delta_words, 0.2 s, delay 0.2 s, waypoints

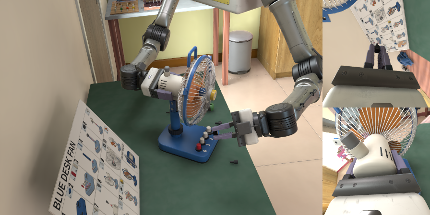R -7 574 984, 90 6 -44, -43 34 -83, 69. L 107 581 725, -97 24 9, 15 80 -58, 13. Base. Camera 812, -5 55 83, 100 9 0

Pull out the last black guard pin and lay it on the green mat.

R right 0 tipleft 1 close 10 L right 31 down 81 near 73 tipnear 9 ccw 18 tipright 19 close 13 B500500500
